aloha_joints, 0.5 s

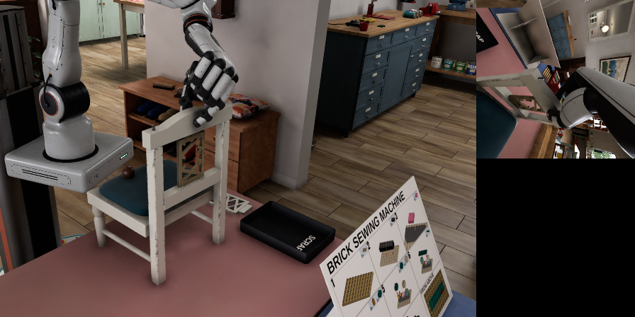R joints 11 4 93 -63 64 -3, 601 -268 1121, -22 -58 -79, 94 -35 0, 6, tips 22 46 176, 23 85 178, 9 62 94, -14 58 83, -30 58 75. Torso joints 410. Base. Camera 955 -1099 1460, -26 86 -44, 95 31 5
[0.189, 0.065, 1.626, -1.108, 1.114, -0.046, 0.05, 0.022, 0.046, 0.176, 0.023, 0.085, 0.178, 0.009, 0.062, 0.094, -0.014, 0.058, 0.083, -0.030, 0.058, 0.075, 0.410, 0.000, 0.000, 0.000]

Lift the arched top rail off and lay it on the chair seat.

[0.188, 0.064, 1.597, -1.102, 1.140, -0.080, 0.00, 0.024, 0.068, 0.169, 0.026, 0.063, 0.169, 0.009, 0.064, 0.089, -0.015, 0.061, 0.079, -0.030, 0.059, 0.073, 0.410, 0.000, 0.000, 0.000]
